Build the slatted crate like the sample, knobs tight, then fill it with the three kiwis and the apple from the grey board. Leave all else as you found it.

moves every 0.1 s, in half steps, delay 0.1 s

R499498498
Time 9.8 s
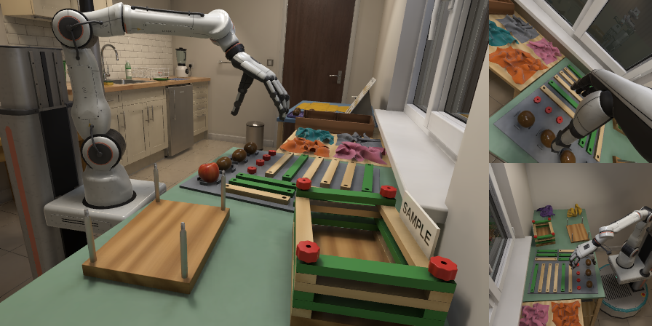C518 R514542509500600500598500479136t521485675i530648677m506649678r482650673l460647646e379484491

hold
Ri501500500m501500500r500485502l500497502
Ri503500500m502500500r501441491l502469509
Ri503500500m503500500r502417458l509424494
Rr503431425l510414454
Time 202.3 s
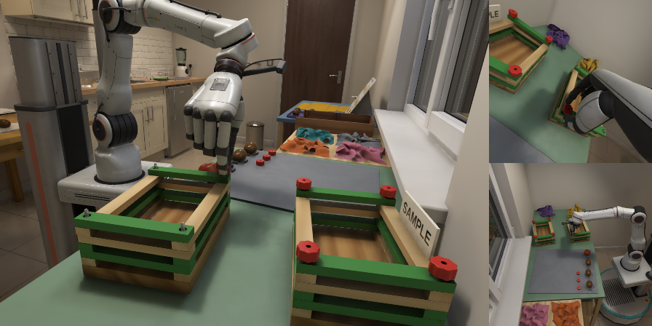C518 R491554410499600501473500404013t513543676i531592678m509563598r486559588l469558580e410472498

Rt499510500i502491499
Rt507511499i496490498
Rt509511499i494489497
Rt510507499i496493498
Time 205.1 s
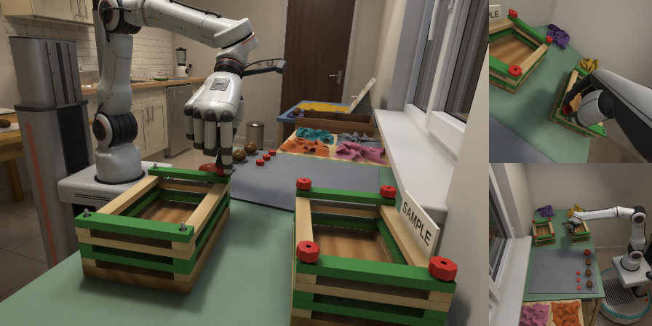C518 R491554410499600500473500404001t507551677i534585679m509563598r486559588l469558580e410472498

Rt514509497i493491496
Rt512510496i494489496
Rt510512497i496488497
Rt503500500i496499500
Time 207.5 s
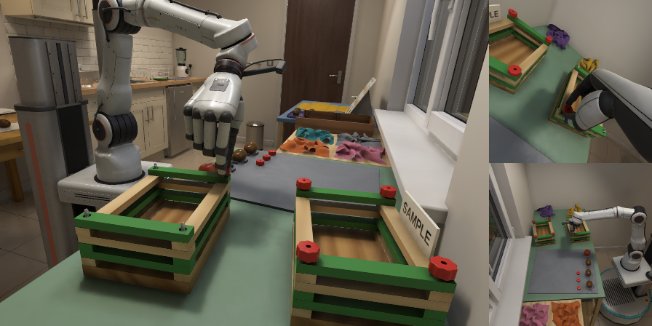C518 R491554410499600500473500404008t519547677i524589679m509563598r486559588l469558580e410472498

Rt501495499i499504499
Rt499496499i502504499
Rt492498500i507501500
Rt486503500i514497500
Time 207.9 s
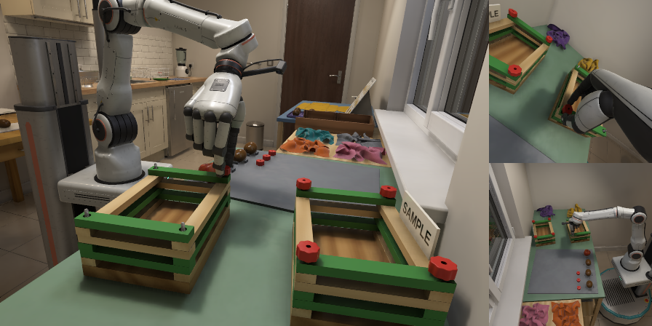C518 R491554410499600500473500404014t521543676i522593678m510563598r486559588l469558580e410472498

Rt483508500i515492500
Rt488509500i511491500
Rt497509500i503491500
Rt505511499i497490498
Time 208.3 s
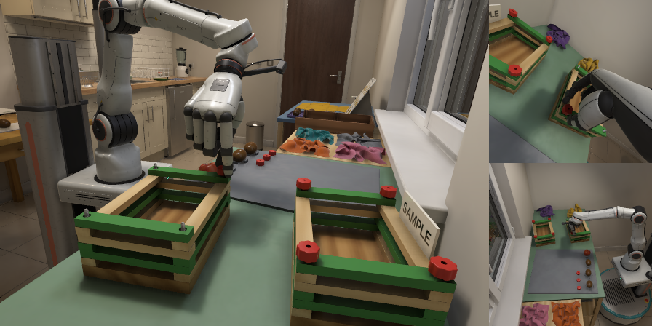C518 R491554410499600501473500404005t503549676i539587678m509563598r486559588l469558580e410472498

Rt509511499i494489497
Rt510507500i495492498
Ri495492498
Rt511506499i495493497
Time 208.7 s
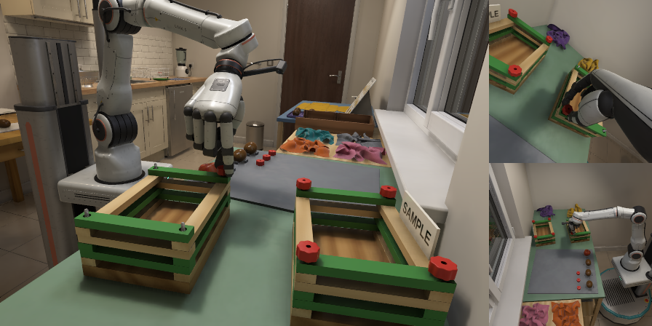C518 R491554410499600500473500404000t505554676i537583678m509563598r486559588l469558580e410472498

Rt512506498i494493497
Rt513506497i493493496
Rt513507497i492492496
Rt513509497i493490496
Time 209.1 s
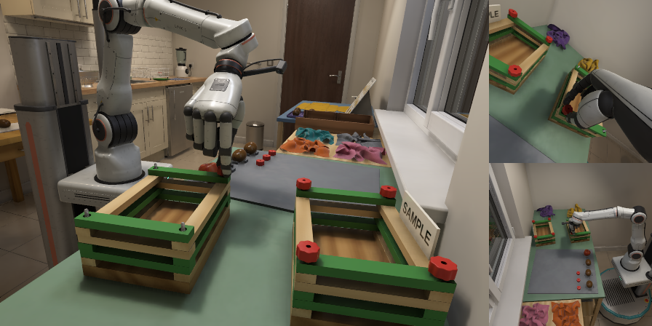C518 R491554410499600500473500404004t510549677i533587679m509563598r486559588l469558580e410472498

Rt512511497i494489497
Rt509512497i496488497
Rt503499500i497499500
Rt500496499i499502499
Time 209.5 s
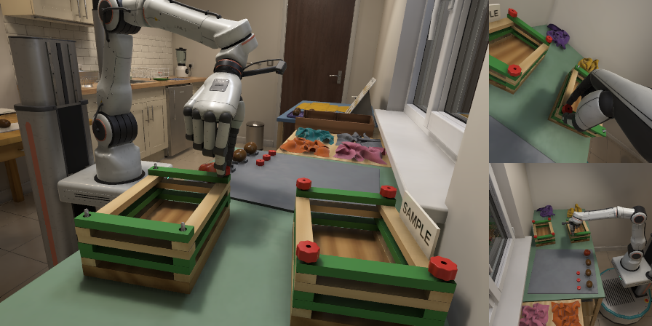C518 R490554410499600500473500404009t521547677i522590679m509563598r486559588l469558580e410472498

Rt500495499i501503499
Rt496497499i505502499
Rt489501500i511499500
Rt483506500i515494500
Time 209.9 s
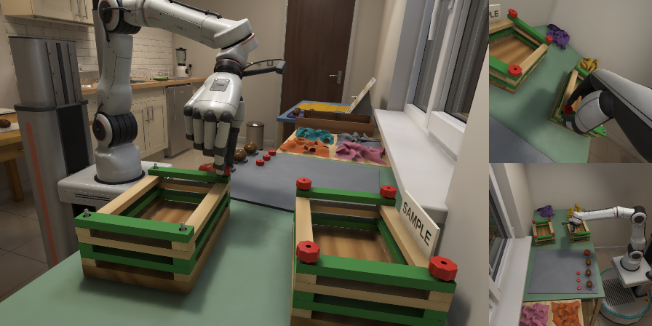C518 R491554410499600500473500404015t521542676i523593678m510563598r486559588l469558580e410472498

Rt484509500i514492500
Rt493509500i507491500
Rt502510500i499490499
Rt508511499i494489498
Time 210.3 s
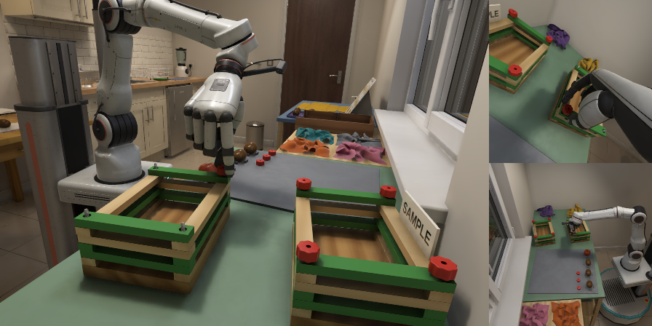C518 R491554410499600501473500404003t502550676i541585678m509563598r486559588l469558580e410472498

Rt510507500
hold
Rt510506499i495493497
Rt511506498i494494497
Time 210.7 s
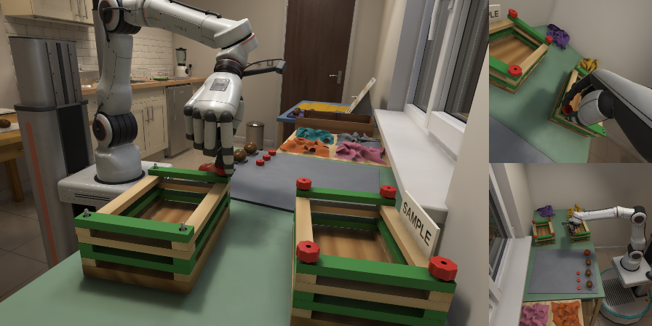C518 R491554410499600500473500404000t506553677i537582679m509563598r486559588l469558580e410472498

Rt512506498i493494497
Rt513507497i493493496
Rt512508497i493492497
Rt511509497i493490497
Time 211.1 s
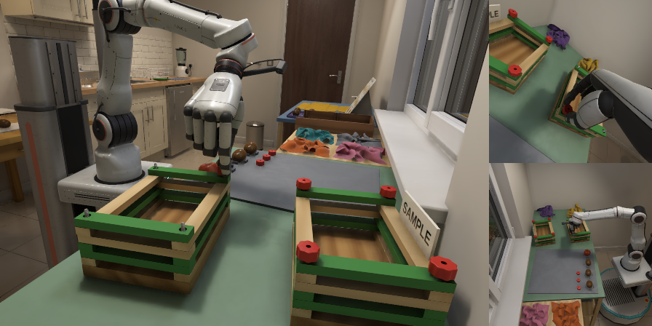C518 R491554410499600500473500404005t512549677i531587679m509563598r486559588l469558580e410472498

Rt510510497i495489497
Rt505499500i496500500
Rt502497499i498502499
Rt501496499i500504499
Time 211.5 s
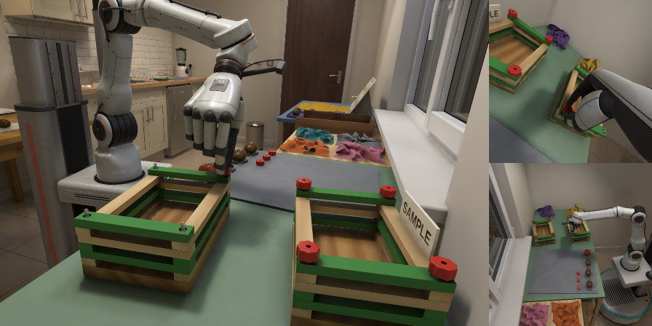C518 R491554410499600500473500404009t520546677i522590679m509563598r486559588l469558580e410472498

Rt498497500i502502500
Rt491499500i508500500
Rt485504500i514496500
Rt484508500i516492500
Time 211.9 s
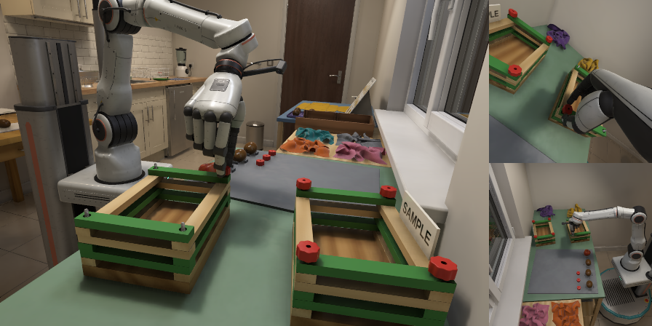C518 R491554410499600501473500404015t518542676i525594679m509563598r486559588l469558580e410472498

Rt490509500i510491500
Rt499510500i502491499
Rt506511499i495489498
Rt509511499i494489497
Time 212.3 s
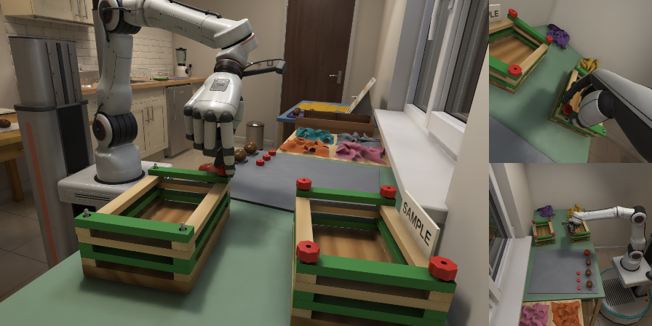C518 R491554410499600501473500404000t503552676i540584678m509563598r486559588l469558580e410472498

Rt509507500i495492498
Rt510506499
Rt511506499i495493497
Rt512506498i493493497
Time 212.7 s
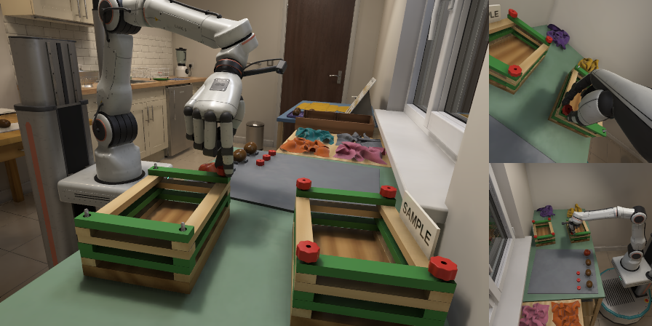C518 R491554410499600500473500404000t505553677i537583679m509563598r486559588l469558580e410472498

Rt513506497i492493496
Rt513507497i492492496
Rt513509497i493490496
R498498501t512511497i495489497
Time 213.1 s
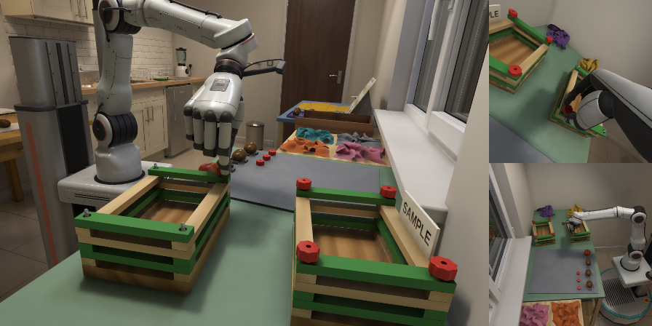C518 R491554410499600500473500404007t513547677i529589679m509563598r486559588l469558580e410472498

Ri497488497
Rt503499499i498500499
Rt500496499i499503499
Rt499496500i501503500
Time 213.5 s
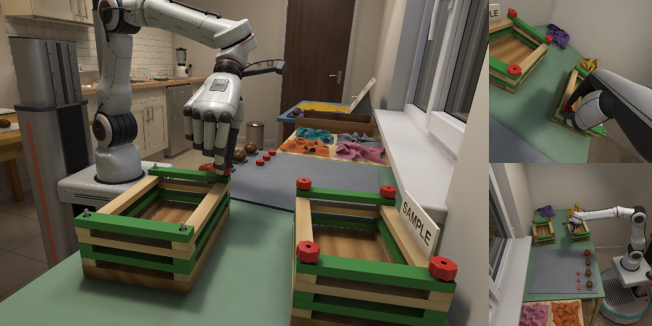C518 R490554410499600500473500404010t522546677i522591679m509563598r486559588l469558580e410472498

Rt494498500i506501500
Rt487502500i512498500
Rt483507500i515493500
Rt486509500i513492500
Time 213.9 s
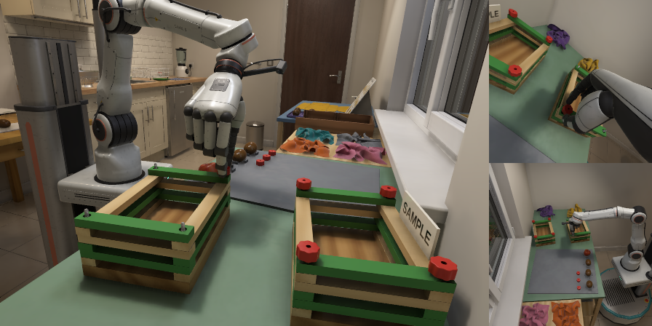C518 R491554410499600500473500404014t515543676i529592678m509563598r486559588l469558580e410472498

Rt495509500i505492500
Rt504510499i498490498
Rt509511499i494489497
Rt510507500i495492498
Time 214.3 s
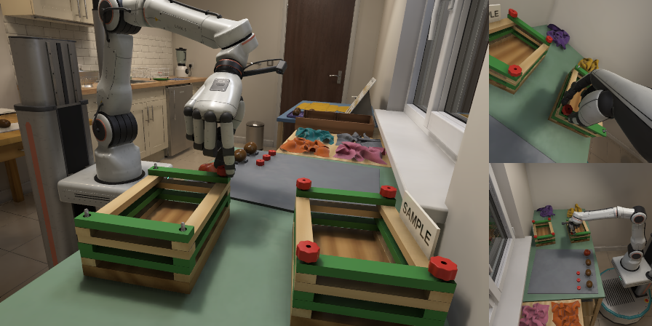C518 R491554410499600501473500404000t503553676i539582678m509563598r486559588l469558580e410472498

Rt510506499
Rt510506499i495494498
Rt511506498i494494497
Rt512507498i493494497
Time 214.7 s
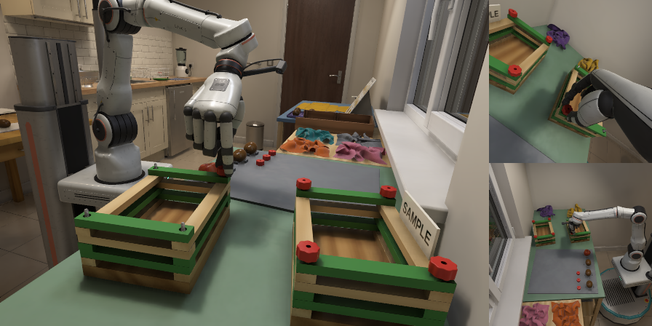C518 R491554410499600500473500404000t507552677i536583679m509563598r486559588l469558580e410472498

Rt513508497i493493496
Rt512509497i493492497
Rt512510497i494490497
Ri495489497
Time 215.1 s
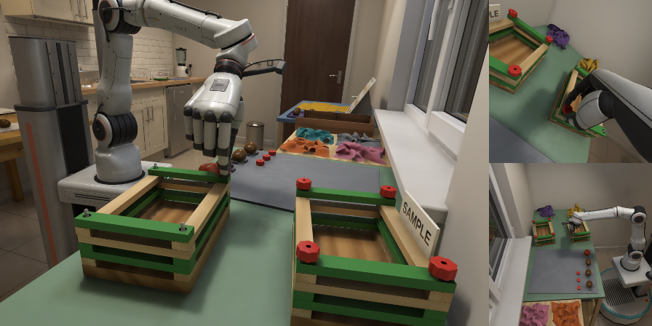C518 R491554410499600500473500404007t515548677i528589679m509563598r486559588l469558580e410472498

Rt504499499i496500499
Rt502497499i498502499
Rt501496499i500504499
Rt497497500i503502500
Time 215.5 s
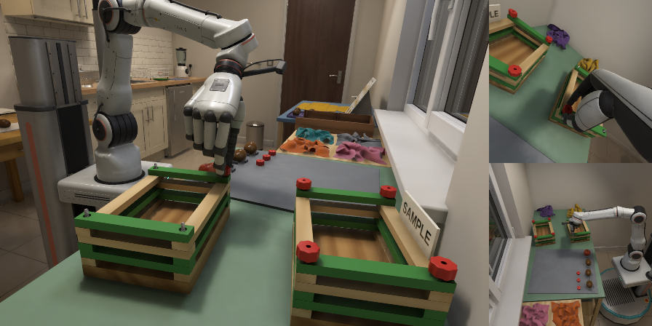C518 R491554410499600500473500404011t521545676i521591678m510563598r486559588l469558580e410472498

Rt490500500i510499500
Rt484505500i515495500
Rt484509500i515492500
Rt491509500i508492500
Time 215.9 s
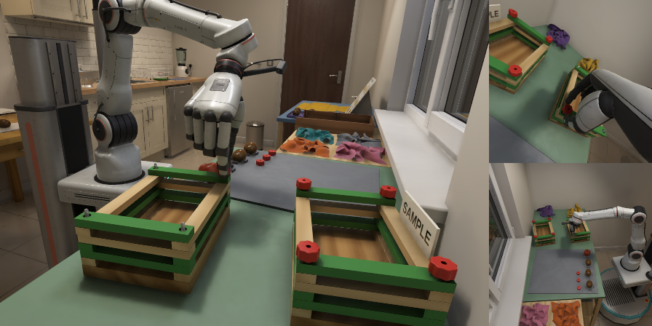C518 R491554410499600501473500404012t511544676i532592678m509563598r486559588l469558580e410472498

Rt501510500i501491499
Rt507511499i495489498
Rt509510498i494489497
Rt510506499i495492498
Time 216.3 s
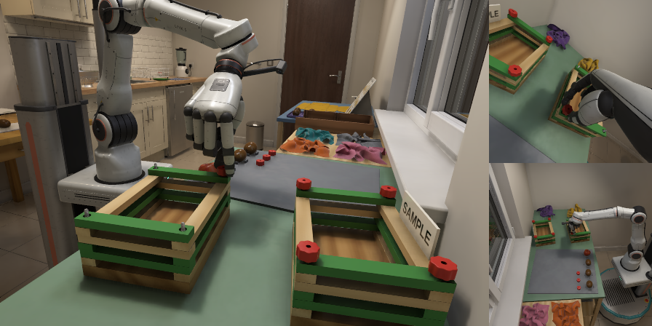C518 R491554410499600501473500404000t504554677i539582678m509563598r486559588l469558580e410472498

Rt510506499i495493497
Rt512506499i495493497
Rt513506498i494493497
Rt514507498i493493497
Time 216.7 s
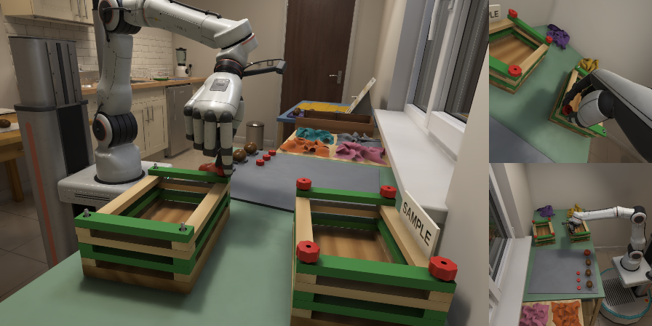C518 R491554410500600500473500404001t506552676i535584679m509563598r486559588l469558580e410472498

Rt514508497i492492496
Rt513510497i493490496
Rt511511496i495489496
Ri497488497
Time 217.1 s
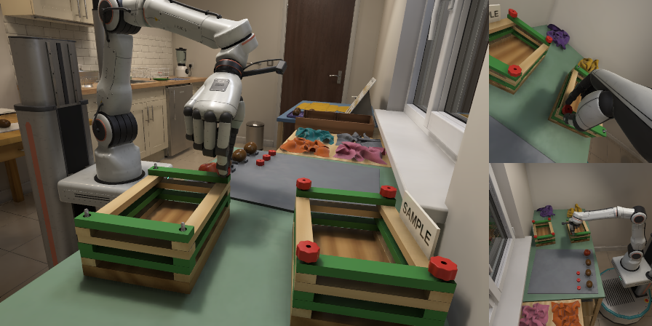C518 R491554410499600500473500404009t517546677i526590679m509563598r486559588l469558580e410472498

Rt502499500i498501500
Rt500496500i499504500
Rt498496500i501503500
Rt492498500i507501500
